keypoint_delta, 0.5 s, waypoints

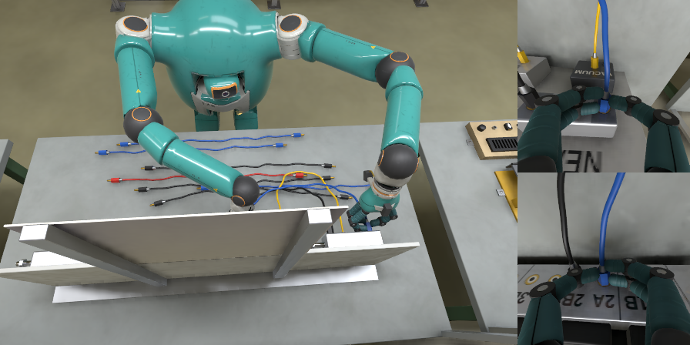R -29 868 190, -7 94 -32, 100 9 5, 8, tips 0 -14 130, 12 9 131, -12 14 132. L 304 743 212, 3 95 -30, 100 0 9, 8, tips 0 15 130, 12 -8 131, -12 -13 132. Base. Camera 931, 3 90 44, 100 -3 0

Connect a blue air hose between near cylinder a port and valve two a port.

R499501501485499499517501501t500492500i500512499m500506498 L499501501515499501486499499t500506500i500487499m500493498
